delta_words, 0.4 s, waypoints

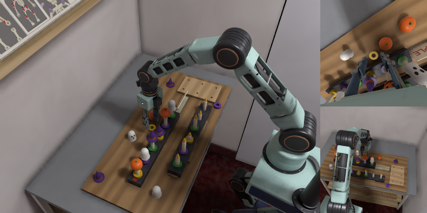R -53 963 813, 0 100 0, 64 0 77, 50. Base. Camera 1035, -1 73 68, 100 1 0

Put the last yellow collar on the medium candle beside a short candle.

R down 29 tipaway 0 B500500500
